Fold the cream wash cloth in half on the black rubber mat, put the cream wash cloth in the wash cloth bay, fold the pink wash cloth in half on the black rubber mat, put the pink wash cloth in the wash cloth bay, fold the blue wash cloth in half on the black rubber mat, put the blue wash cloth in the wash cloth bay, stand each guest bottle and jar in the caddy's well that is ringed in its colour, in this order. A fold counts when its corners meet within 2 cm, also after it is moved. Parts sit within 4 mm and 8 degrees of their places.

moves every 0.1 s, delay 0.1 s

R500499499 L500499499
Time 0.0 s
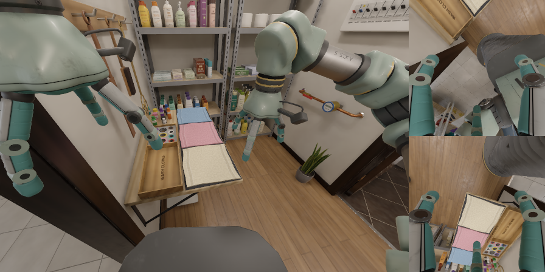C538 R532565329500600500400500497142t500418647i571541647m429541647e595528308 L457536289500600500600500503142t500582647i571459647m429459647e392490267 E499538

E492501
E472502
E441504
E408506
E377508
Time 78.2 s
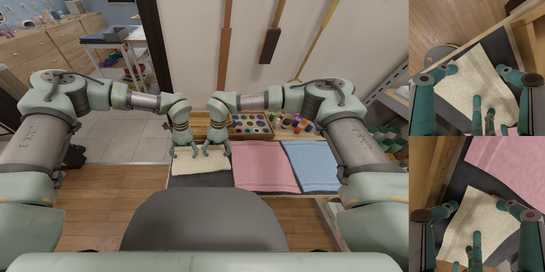C548 R514628344500600491500491400079t500453647i541524646m459524647e577548325 L479628341500600491500509600079t500548647i541476646m459476647e418542323 E500549

Rt500503499i496498500m504497499 Lt500497499i496502500m504502499
R501501498499500499500t500509499i489493499m511493498 Lt500490499i488507499m512507498
Rt500519496i477487495m523486494 L500500498t500481496i476514494m524514494
R500500498t500528492i465480487m534480487 L500500498499500500500t500472492i465520486m535520486
R500500498t500524492i470483488m529483488 L500500497t500477493i473515489m527516489
R500499497t500513497i485491495m514492496 Lt500488498i489506497m511506497
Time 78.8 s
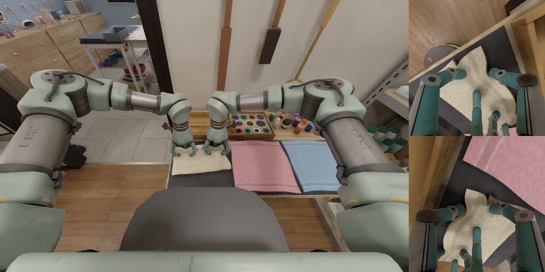C548 R514628344500600490500490400025t500476641i517510640m484509639e577548325 L479628341500600491500509600023t500524641i514492639m485492639e418543322 E500549

R500499497499500500500t500502501i499499501m501499502 L500498497t500499502i501499504m499499504
R501498497t500491505i509506506m490507506 L500498497499500500500t500510505i513493508m487492508
R501499497t500483506i518511508m481512508 Lt500516505i520489508m481489508
R501499497499500500500t500482505i521513508m479513507 L501498498t500517504i521488506m479488506
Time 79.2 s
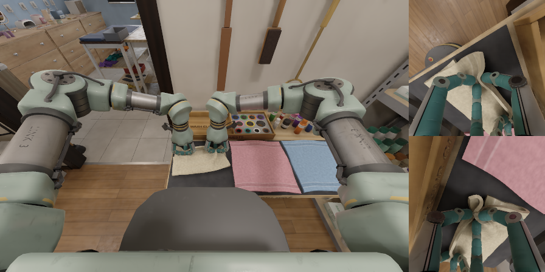C548 R514628343501599490500490401020t500478642i514508640m486508640e577548325 L479628340500599490500510599021t500523643i514492641m486491642e418543322 E500549

Rt500465503i514508505m486508505 L501499498499500500500t500535503i513492504m487493504
R500499497499500500500t500473501m493504502 L501499497t500526501
R500501498499500500500t500481500i502501501m498501501 L500500497499500500500t500517500i501499501m499500501
R500502499498500500500t500496500 Lt500503499
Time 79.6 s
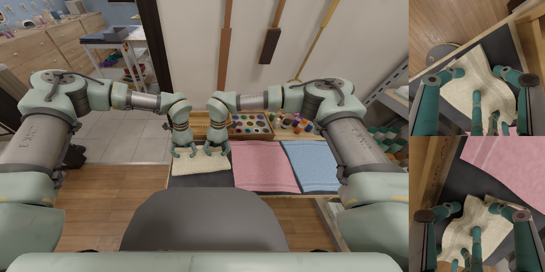C548 R514627342500599489500489401062t500450647i529516646m471516646e577548325 L479628340500599489500511599064t500551647i530483646m471483646e418543323 E500549

R500502499t500506500i498499500m502499500 L499501499498500501500t500493500i498501500m502501500
R500502498498500500500t500512500 L500501498t500488500
R500502497498500500500t500512500i496498500m503498500 L500501497497500501500t500488500i496502500m503502500
R500502496497500500500t500512500i497498500 L500501495t500488500i497502500
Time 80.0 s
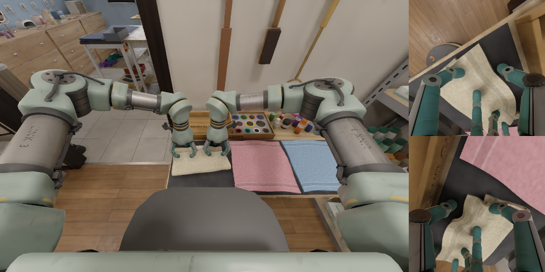C548 R514628343500599488500488401058t500453646i528516647m472516646e577548325 L479628340500599488500512599058t500546647i528483646m472484647e419542323 E500549

R500502495t500512500i496498500m503498500 L499501495497500500500t500488500i496503500m504502500
R500502495497500500500t500512500m503498500 L499501495497500500500t500488500
R500502495497500500500t500512500 Lt500494500i499501500m501500500
Rt500510497i485492494m514492495 Lt500489497i484509494m516509494
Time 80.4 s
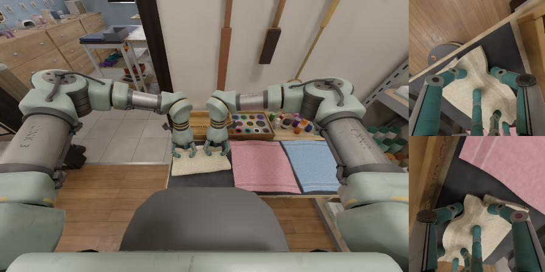C548 R514628342500599487500487401046t500465647i526514647m474514646e577548325 L479628339500599486500514599045t500534647i525486647m475486647e419543323 E500549

Rt500520492i471484485m528484486 Lt500479491i471516484m530517484
Rt500526487i465480477m535481477 Lt500473487i465520477m535520477
Rt500518493i478487487m522488487 Lt500482492i479512487m522512487
Rt500507498i488495496m511496496 Lt500495500i493504499m507503499
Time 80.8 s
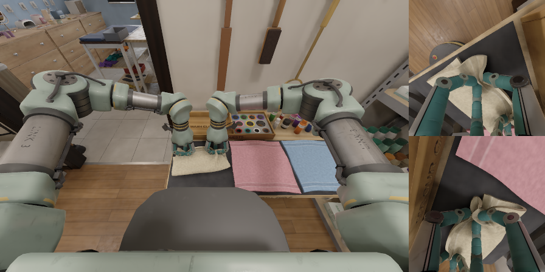C548 R514628341500599485500485401009t500481642i509503639m491503639e576549325 L479628339500599485500515599003t500517640i505498637m495499637e419543323 E500549

Rt500502500i494499500m505500500 Lt500500502i498500502m502499502
Rt500500501i497501501m503501502 Lt500501502i500499503m500498503
Rt500499502i499502502m502502502 Lt500498501i498500503m502499503
Rt500498502i500502502m500502502 L501499499t500494499i494502500m506502500
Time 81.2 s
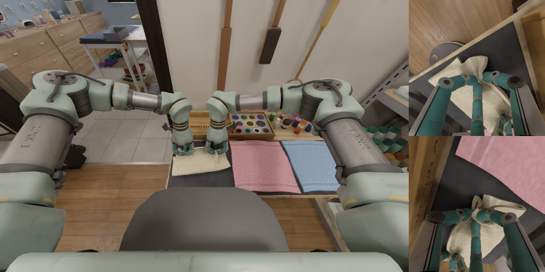C548 R514628341500599485500485401011t500480643i509504642m489504642e576549325 L479628339500599485500515599007t500519644i507497641m493497641e419543323 E500549

Rt500498502i501502502m500502502 Lt500485494i484509491m516508491
Rt500498501m500501501 Lt500488495i487508492m513507492
Ri501502502m499501502 Lt500493497i492505495m508504495
Rm499501501 Lt500496499i495503498m505502498
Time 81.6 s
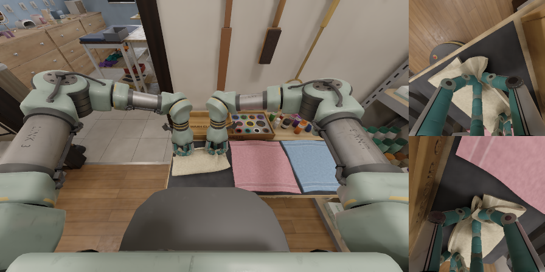C548 R514628342500599485500485401016t500477646i511505645m488506645e576549325 L479628339500599485500515599005t500517645i506496644m494497644e419543323 E500549

Rt500499501i502502502m499502501 Lt500498499i497502499m503500499
Rt500500501i500501500m500501500
Rt500509497i490495495m510495495 Lt500489495i487508492m513506492
Rt500519491i479488485m522488485 Lt500479489i476514481m523513481
Rt500527484i470483474m531483474 Lt500475485i472517474m528515475
Ri470484475 Lt500475485i471517474m528515475
Rt500524486
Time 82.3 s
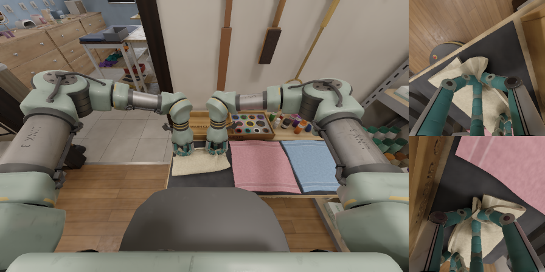C548 R514628341500599484500484401008t500483644i508503643m490504643e576549325 L479628339500599485500515599001t500515645i505496644m495498643e419543323 E500549

Rm529485476
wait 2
R501498499501500500500 L500498499501500500500
R501496499 L500496498
R500494498503500500500 L500494497503500500500
R500492497503500500500 L500492496503500500500
R500490496504500500500 L500490495504500500500
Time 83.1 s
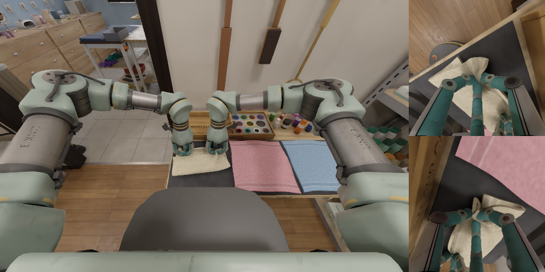C548 R515627341500599486500486401008t500483644i508503643m490504643e577548325 L479627338500599486500514599001t500515645i505496644m495499643e418542322 E500549

R501489496504500500500 L499489494504500500500
R501488496505500500500 L499488493505500500500e498489498
R501488495505500500500 L499488493505499500500
R501487495504500500500 L499487493504500500500
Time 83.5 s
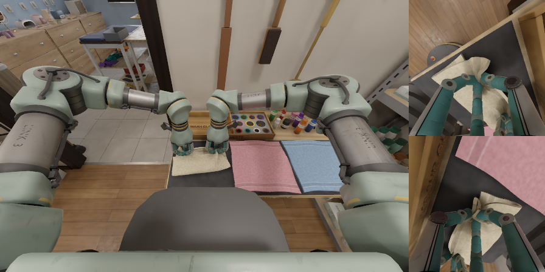C548 R515624340500600491500491400008t500483644i508503643m490504643e578545324 L479624337500600491500509600001t500515645i505496644m495499643e417539321 E500549

R501487494504500500500 L500487492504500500500
R501487494503500500500 L500487492503500500500
R501487493503500500500 L500487492504500500500
R501487492503500500500e504489498 L499488491
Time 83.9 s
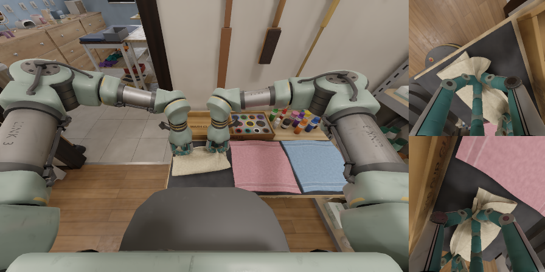C548 R515621339500600495500495400008t500483644i508503643m490504643e580542323 L479621335500600495500505600001t500515645i505497644m495499643e416535320 E500549

R502488492503500500500 L499488491503500500500
R502488492503500500500 L499488491
R502490492 L499489491502500500500
R502490492502500500500 L499491492502500500500
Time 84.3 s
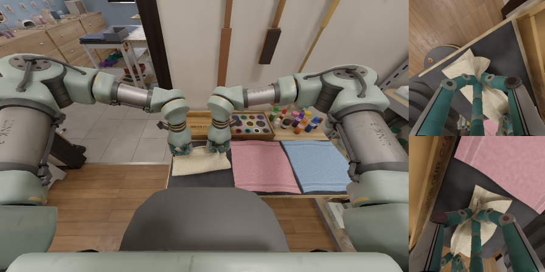C548 R515618337500600498500498400008t500483644i508503643m490504643e581539323 L478617333500600498500502600001t500515645i505497644m495499643e414533320 E500549

R502491493 L499492492
R502492493 L499493493
R501493494501500500500 L499493494
hold
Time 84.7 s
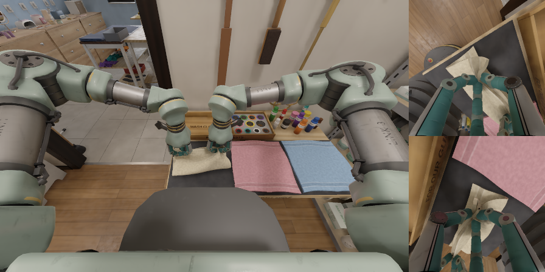C548 R516615335500600499500499400008t500483644i508503643m490504643e582537322 L478615331500600499500501600001t500515645i505497644m495499643e413531319 E500549

hold
L500498498
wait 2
R501498497 L500497497
R501496495 L501494495
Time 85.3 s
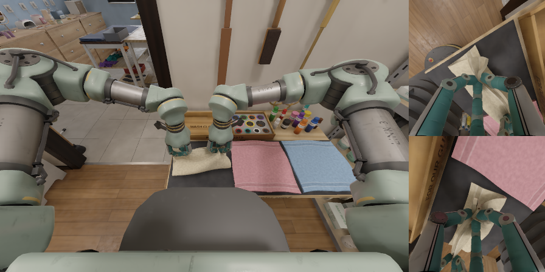C548 R516614335500600500500500400008t500483644i508503643m490504643e582537322 L478614330500600499500501600001t500515645i505497644m495499643e413531319 E500549

R502495493499500500500 L501491493
R502493492 L501490491
R502493490 L501489490499499500500
R502493488499500500500 L502488489
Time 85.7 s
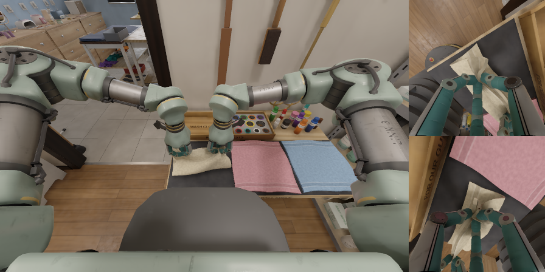C548 R516613333500600499500499400008t500483644i508503643m490504643e583536322 L478612328500600499500501600001t500515645i505497644m495499643e413529318 E500549

R502493487498500500500 L502487487498500500500
R502493486 L502487486498500500500
R502493485498500500500 L502487485498500500500
R502494484498500500500 L502488484498500500500
